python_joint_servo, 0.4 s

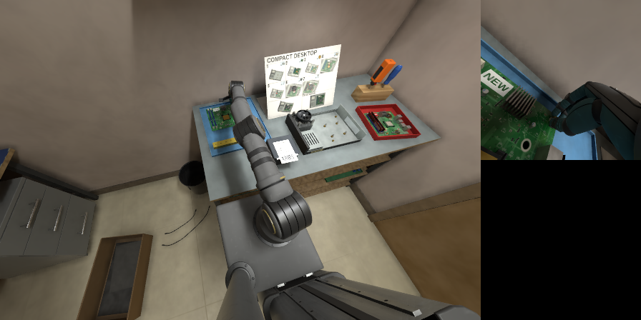R joints -8 76 -33 36 39 33 -8, 743 -21 33, 7 -1 -100, 99 -11 7, 1, tips 12 32 104, 17 47 105, 3 45 106. Torso joints 518. Base. Camera 5 140 673, 48 -14 -86, -28 -96 0
arm.servo_j([-0.147, 1.329, -0.575, 0.626, 0.676, 0.572, -0.138])
arm.gripper.move(0.001)
arm.move_thumb(0.012, 0.032, 0.104)
arm.move_index(0.017, 0.047, 0.105)
arm.move_middle(0.003, 0.045, 0.106)
torso.move(0.518)
base.move(0.000, 0.000, 0.000)

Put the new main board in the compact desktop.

arm.servo_j([-0.141, 1.346, -0.578, 0.602, 0.674, 0.578, -0.127])
arm.gripper.move(0.000)
arm.move_thumb(0.012, 0.036, 0.103)
arm.move_index(0.017, 0.045, 0.104)
arm.move_middle(0.003, 0.043, 0.105)
